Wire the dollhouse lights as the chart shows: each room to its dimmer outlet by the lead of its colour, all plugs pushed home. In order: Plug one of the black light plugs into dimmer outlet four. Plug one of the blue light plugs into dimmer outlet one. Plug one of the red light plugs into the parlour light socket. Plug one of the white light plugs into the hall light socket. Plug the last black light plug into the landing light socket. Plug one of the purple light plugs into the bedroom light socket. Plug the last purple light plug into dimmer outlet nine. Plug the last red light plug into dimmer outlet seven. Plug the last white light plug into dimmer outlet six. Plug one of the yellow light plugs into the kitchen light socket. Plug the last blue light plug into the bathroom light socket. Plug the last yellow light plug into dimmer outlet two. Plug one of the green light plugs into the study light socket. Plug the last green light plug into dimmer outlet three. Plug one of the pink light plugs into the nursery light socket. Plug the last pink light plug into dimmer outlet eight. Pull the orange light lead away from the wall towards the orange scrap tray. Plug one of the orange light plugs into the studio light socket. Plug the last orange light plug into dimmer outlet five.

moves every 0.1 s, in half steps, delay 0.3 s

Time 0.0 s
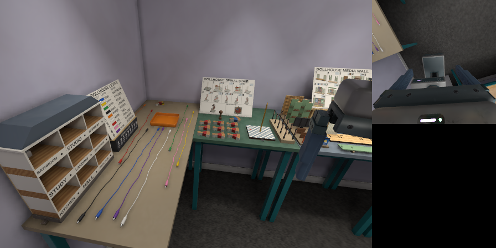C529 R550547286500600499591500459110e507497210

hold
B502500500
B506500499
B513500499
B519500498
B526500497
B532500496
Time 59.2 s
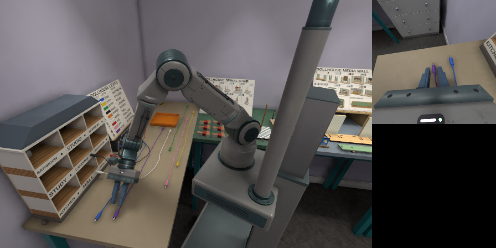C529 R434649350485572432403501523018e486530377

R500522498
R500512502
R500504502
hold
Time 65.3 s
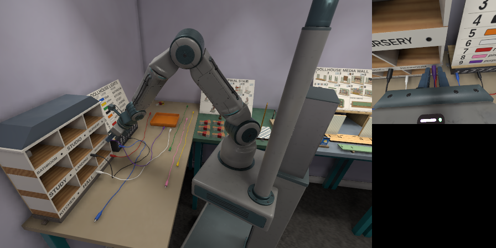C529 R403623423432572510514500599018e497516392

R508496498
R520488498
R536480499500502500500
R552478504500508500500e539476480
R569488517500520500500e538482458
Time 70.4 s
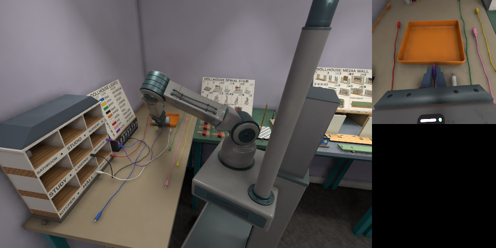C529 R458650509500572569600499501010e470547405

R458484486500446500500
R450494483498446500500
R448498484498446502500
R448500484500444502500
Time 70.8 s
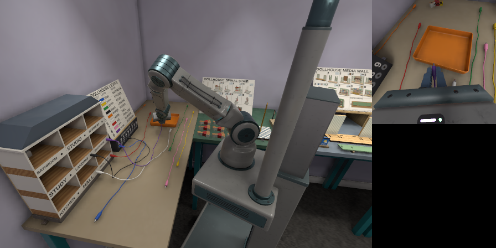C529 R453643507477572565594499534010e478536411

R448504484500444500500
R449510488500444500500e521498563
R450516496498444500500e518508568
R453524499498444500500
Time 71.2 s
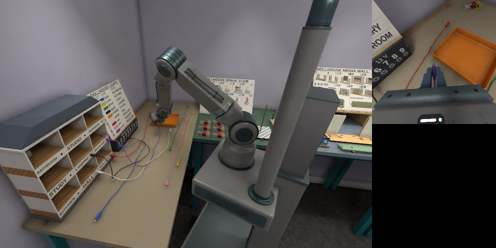C529 R442643503454572552574499567010e483531421

R453526501500444500500
R458528502500446500500
R460526502500452500500
R470520502500464500500
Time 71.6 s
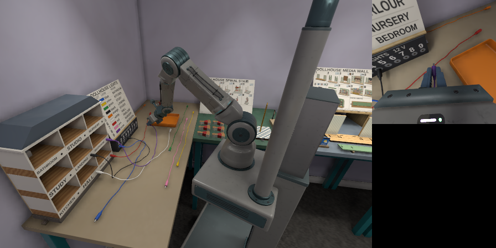C529 R432647502438572530543500590010e486534435

R480512500500476500500
R491506498498486500500
R498502500
hold
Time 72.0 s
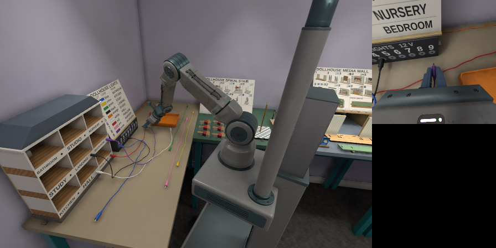C529 R425652502432572512517500598010e486540444

hold
hold
R494498501
R486496503
R479496506500498500500
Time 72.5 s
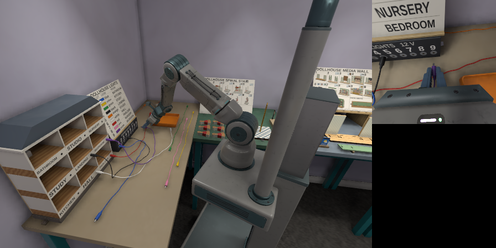C529 R425652502432572509515501599010e486541445

R475494507
R475494507500498500500e489512498
R476496505
R478498504
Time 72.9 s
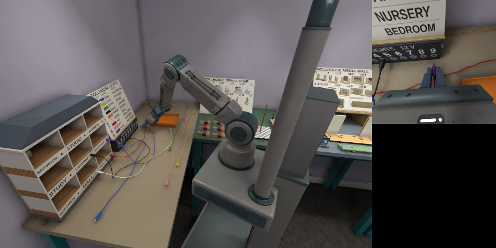C529 R422651503432572509514501599010e485542445

R482500504
R482500504
R480500504
R476500505
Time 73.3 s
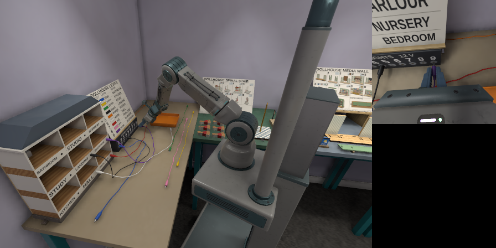C529 R417651504432573508514501599010e484544445

R475500505
R472500504
R470500504
hold
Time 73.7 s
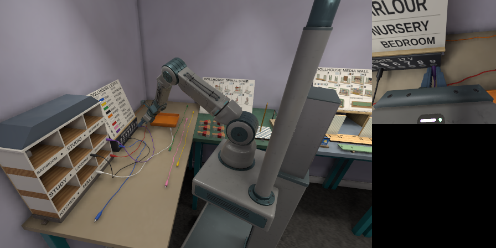C529 R416651505433573508513501599010e483545445

hold
R490500502
R500500500
R502500500
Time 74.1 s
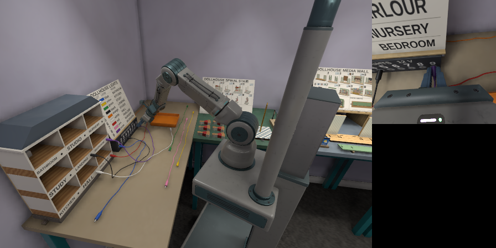C529 R415651505433574508514501599010e483545445

R502500500500500502510
R502498500500498502508
hold
R502500502
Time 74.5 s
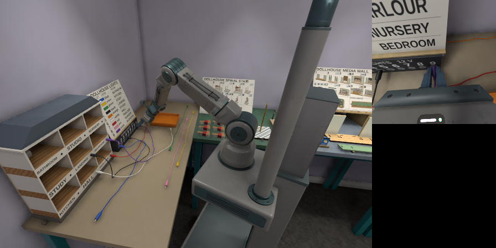C529 R415651505432573509514501599010e483545445

hold
R500500502
hold
hold
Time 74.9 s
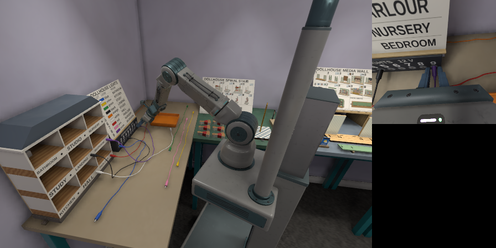C529 R415651505431572508513501599018e483545445

R500500498
hold
R504498499
R510492500
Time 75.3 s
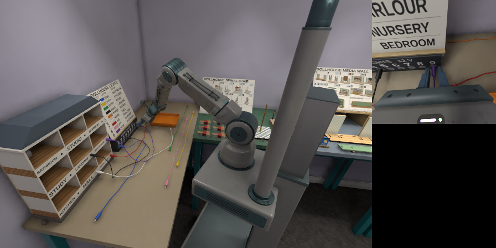C529 R416651505431572508513501599018e483545445

R524484497500502500507
R538476497502502500500
R557474499506508499500
R573472506512516498500
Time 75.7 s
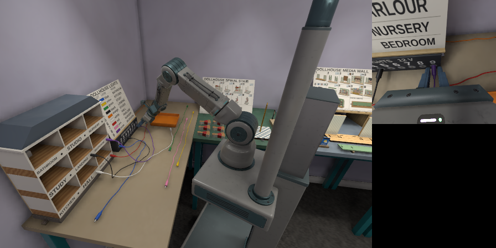C529 R417650505431572508513501599018e485543445

R582474514517524495500e515454462
R587478526521530494500e506464456
R578484544521534492500e496482462
R562490567519536492500
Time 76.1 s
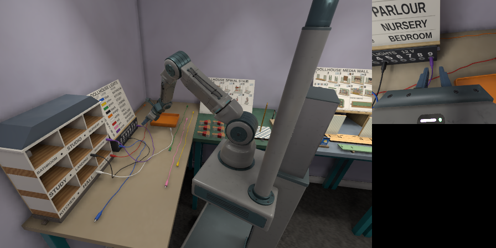C529 R429644505433572518521495598025e489534440

R540492588515536493500
R527498603511536494500
R520498610507538495500
R520498612502538498500
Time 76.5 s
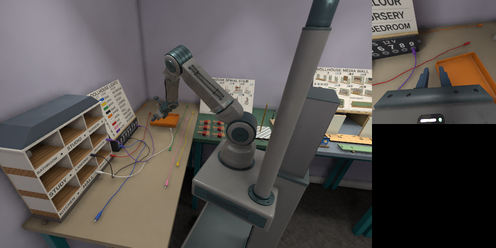C529 R443641516444571542542481589025e487533436

R511498606498536502500
R495502597495536507500
R469508582492536510500
R442512569489536515500
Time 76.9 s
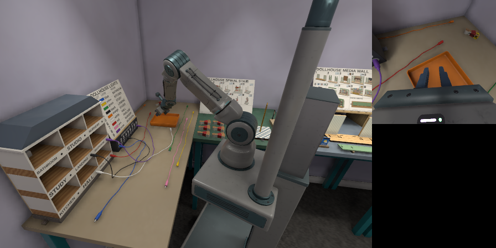C529 R447641538459571557563476574025e488538445

R426514558487536519500
R418516547488534521500
R427516535491528518500
R447512523494520513500
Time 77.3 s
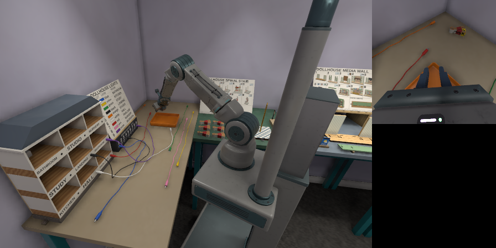C529 R439643554468572562581486557025e494547461

R470506514496512509500
hold
R496500503
R498500498
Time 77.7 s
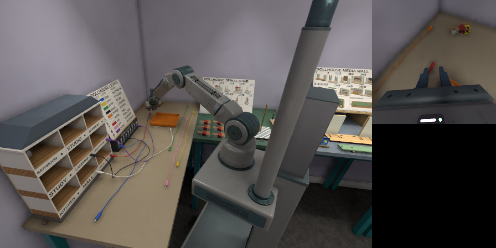C529 R427646560472572563591499542025e493558466

hold
R500502500
R497508507
R493518516
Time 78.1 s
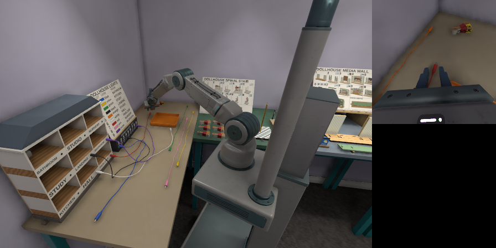C529 R425646561472573563591500541025e493559467

R488530523
R489538527
R492538520
R496532509
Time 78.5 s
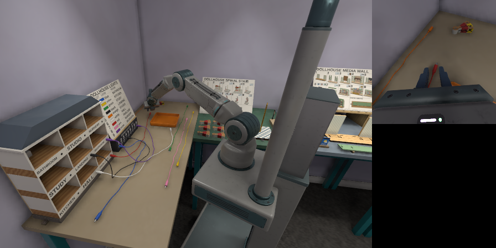C529 R424648563472573563591500541025e493564469

R498522500
R500512500
hold
R500502500
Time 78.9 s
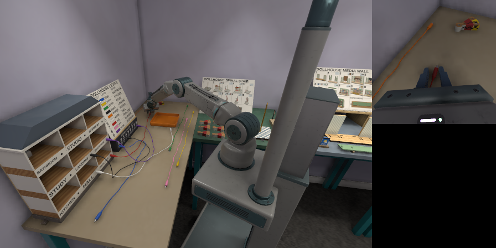C529 R423655566472573563591500541025e492572471

R500500500500500500474
hold
hold
hold
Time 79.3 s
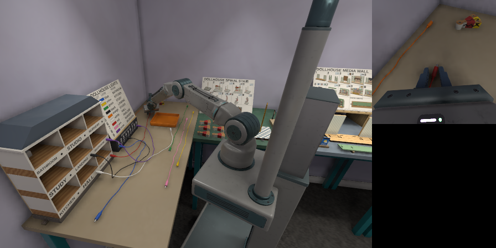C529 R423656566472572563591500541021e492572471

hold
hold
R504492499e507490503
R511482496500498500500e511472502
R529466490500496500500e518442496
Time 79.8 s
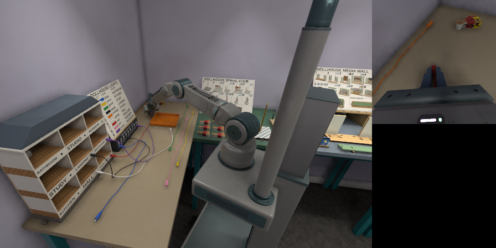C529 R423656566472572563591500541010e492572471

R544458483500492500500
R563458469500484500500
R577466456500476500500
R585470446500472500500
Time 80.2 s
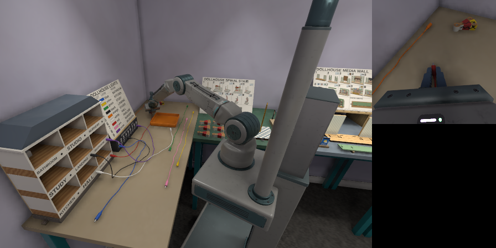C529 R428651564470572562590500543010e495562471

R577476438500470500500
R555484426500468498500
R530490415500468498500
R499496402500470500500
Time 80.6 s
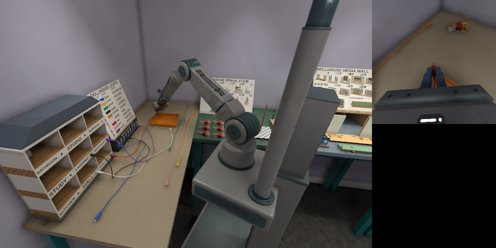C529 R444644554459572556581500559010e503543466

R481500394498470500500
R469502388498468500500e485470456
R470500390500468498500e487472456
R470500390500470500500
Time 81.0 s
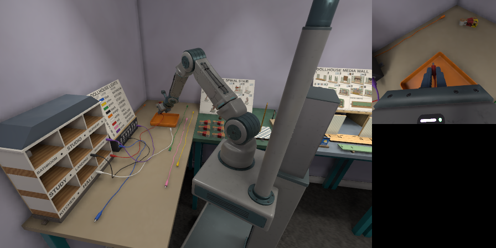C529 R446643535448572546567500575010e504533459

R470500390500470500500
R472502389500470500500
R470502392500468500500
R462510403498468500500
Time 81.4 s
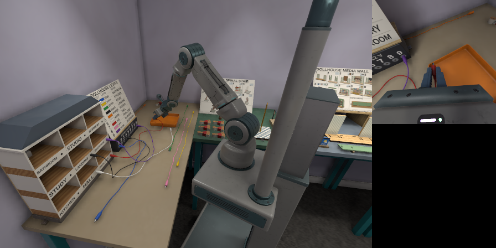C529 R440643513440572534549500587010e502528450

R456518421498470500500
R446532445500474500500e470526502
R442538463500476500500e465538509
R451536481500482500500
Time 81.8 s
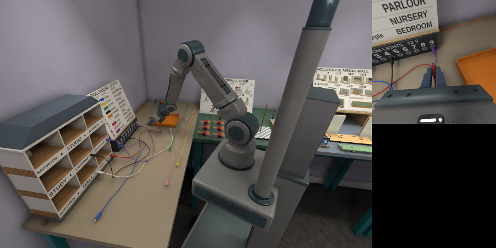C529 R434645493434572520529500596010e500527446

R467524490500488500500
R485510495500494500500
hold
hold
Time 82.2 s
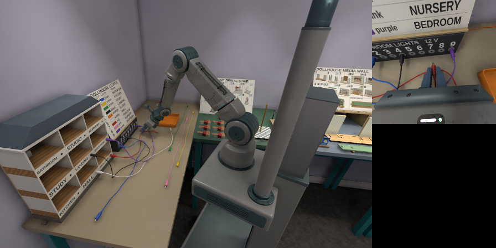C529 R424651488432572511516500599010e494533448

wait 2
R495498503
R489498504
R478496504500502500500
R473494505500504500500
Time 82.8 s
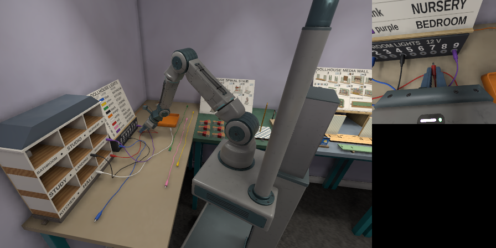C529 R423652488432572510515500599010e494534448

R473494505
R476496505
R482500504
R482500504
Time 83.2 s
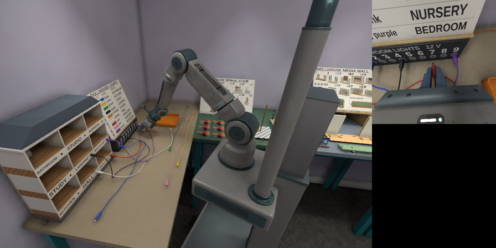C529 R419651489432572512517500599010e493535448

R482500504
R482498504
R480498504500500500500
R476498505
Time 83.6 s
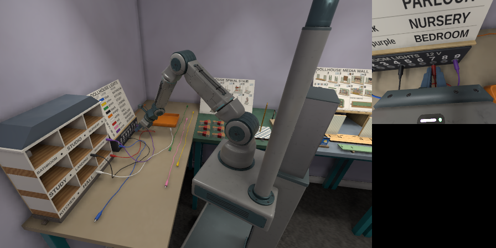C529 R415651489432572512517500599010e493536449

R476500505
R478500504
hold
hold
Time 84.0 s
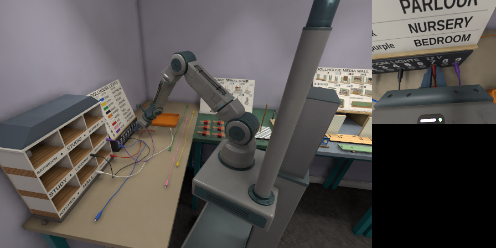C529 R413651490433574511517500599010e493537450

R491500504
R502500502
R504500499
R502500500500500502510
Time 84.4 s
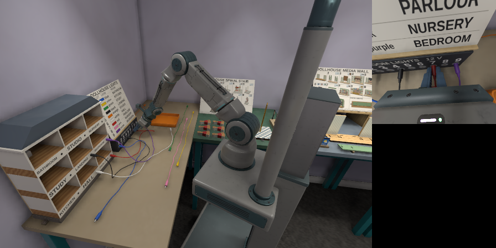C529 R413651490434574511517500599010e493537450

R502500500500500500508
hold
hold
hold
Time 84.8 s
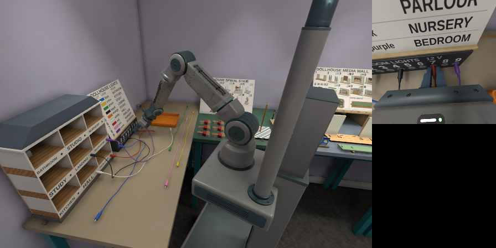C529 R413651489432573512517500599020e492536449

hold
R506494499
R516488497
R530480496500502500500
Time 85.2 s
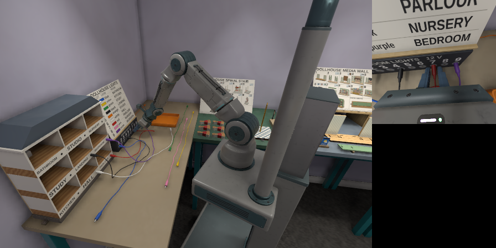C529 R414651490432573512517500599018e493536449

R542476494500506500500
R555476491500516500500
R563478489500526500500
R571484490500538500500
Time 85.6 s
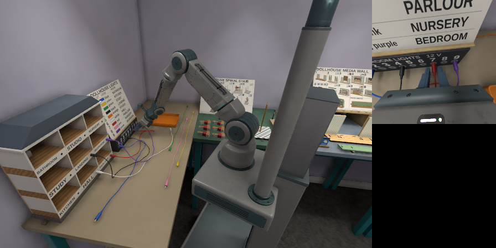C529 R418648489432573512518500598018e495532448

R576490491500548500500e484470418
R578492491500554500500e476476411
R577492489500554500500e478482411
R582492490500554500500
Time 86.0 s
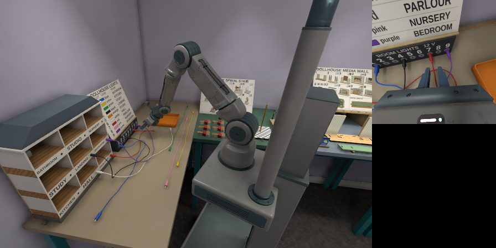C529 R431644487436573526538500593018e496524436

R582494490500554500500
R580492490502554500500
R578492491502554498500
R575494497500554498500
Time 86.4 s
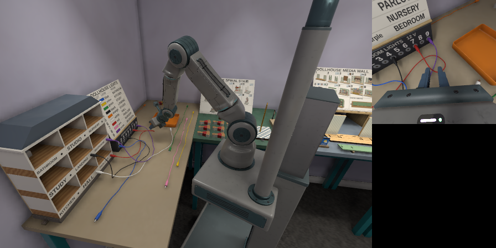C529 R447642486450572547569500572018e492521419

R568496505500556500500
R554498524500556500500
R536502538502554500500
R519512543502550500500
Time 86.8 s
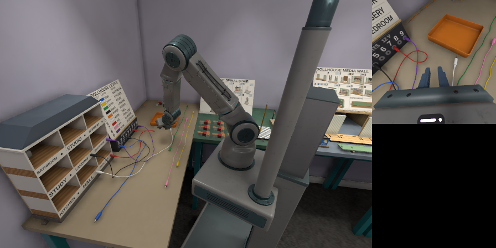C529 R463641485471573563591500542018e489522404

R509522537500546500500
R504524522500536500500
R504520509500524500500
R502512502
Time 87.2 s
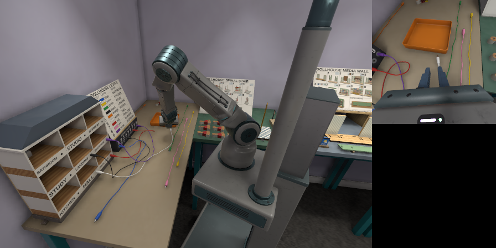C529 R470642492496572569600500507018e478536393

hold
hold
hold
hold
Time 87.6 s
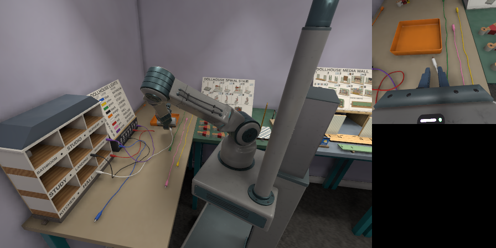C529 R470645494506572569600500492018e473544389

R503508514500494498500
R504516530500488498500
R505526548500482500500
R506530552500478502500
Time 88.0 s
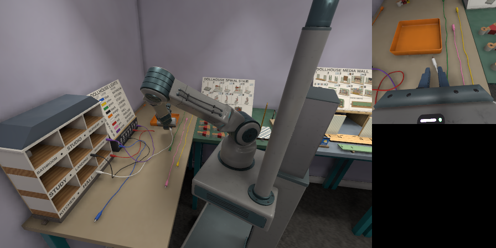C529 R470646494505572569600499493018e473543390

R504534540500480502500
R502534520500488500500
R499528504
R500518500
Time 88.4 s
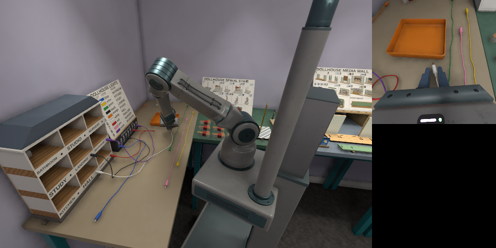C529 R472652504496572569600499506018e476539411

hold
R500502500
hold
R500500500500500500481
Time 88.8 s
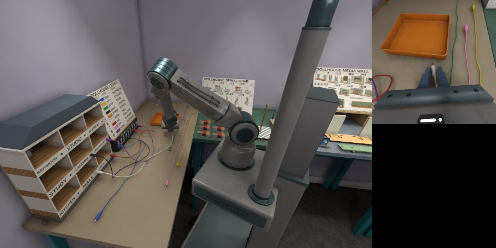C529 R472656504495572569600499508018e475541414

hold
hold
hold
hold
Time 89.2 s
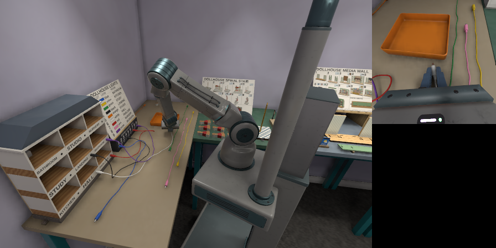C529 R471656504495572569600499509011e475541414

hold
R500490500
R498478498500498500500
R493458493500490500500
R485446487500480500500
R469446476500466500500
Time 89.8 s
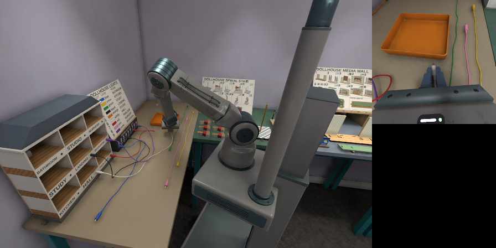C529 R471655504495572569600499509010e476539414

R454458464500454500500
R437476458500446500500
R426488454498442502500
R420498449498442500500
